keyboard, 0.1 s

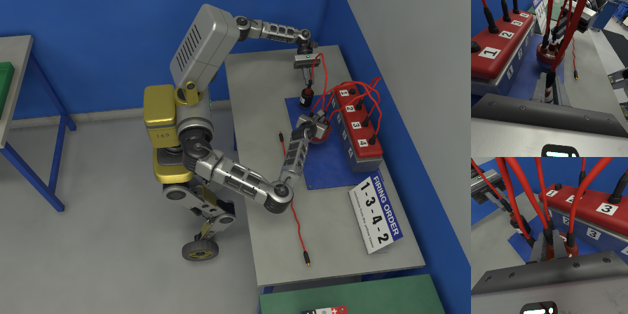R 338 1191 967, 50 42 76, 84 0 -55, 15. L 318 1188 1169, 12 42 -90, -99 0 -13, 14. Base. Camera 2168, -1 84 55, 100 1 0

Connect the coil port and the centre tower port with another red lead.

R> f4 x14 L> f5 x14
